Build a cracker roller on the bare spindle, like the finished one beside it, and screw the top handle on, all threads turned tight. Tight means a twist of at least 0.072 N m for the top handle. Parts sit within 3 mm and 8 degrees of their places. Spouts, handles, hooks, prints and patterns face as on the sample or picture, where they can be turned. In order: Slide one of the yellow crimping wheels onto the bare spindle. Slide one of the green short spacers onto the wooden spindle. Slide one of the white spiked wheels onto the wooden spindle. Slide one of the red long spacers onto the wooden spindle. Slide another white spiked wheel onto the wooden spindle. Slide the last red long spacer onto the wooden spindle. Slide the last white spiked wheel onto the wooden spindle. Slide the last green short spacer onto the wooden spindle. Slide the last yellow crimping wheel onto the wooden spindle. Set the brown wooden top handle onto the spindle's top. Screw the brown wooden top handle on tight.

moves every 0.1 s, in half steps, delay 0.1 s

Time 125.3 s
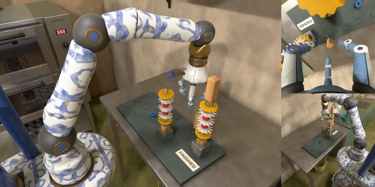C536 R550615390499600500536500593062t500461646i534519646m466519646e471539367

R528540520500464500500
R527532513501466499500
R524526504501468499500
R520522500501472499500
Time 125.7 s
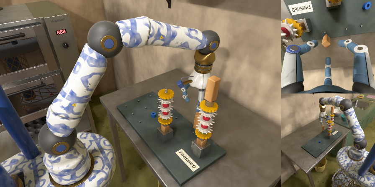C536 R556623394499600500509500600062t500461646i534519646m466519646e479545370

R517524497499478499500
R513524498499484499500
R507522499
R501516499501498499500
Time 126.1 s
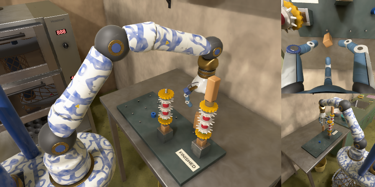C536 R559628394500600500494500600062t500461646i534519646m466519646e483548370

hold
R500502500500500500500
hold
hold
